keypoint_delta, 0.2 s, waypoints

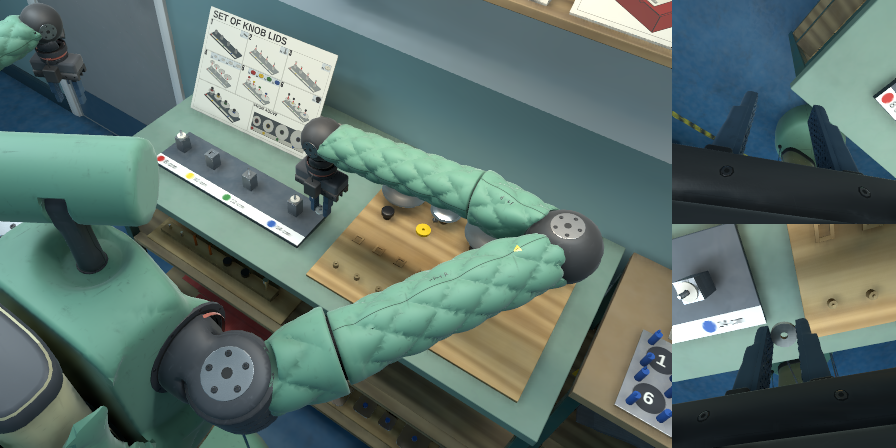R 4 979 854, 0 100 -1, 82 -1 -57, 23. L -642 940 1172, 0 100 0, 99 0 -11, 48. Base. Camera 1124, 3 77 64, 100 -4 0

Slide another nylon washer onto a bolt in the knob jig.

R462500537519501487481501513 L500500500 B500500500
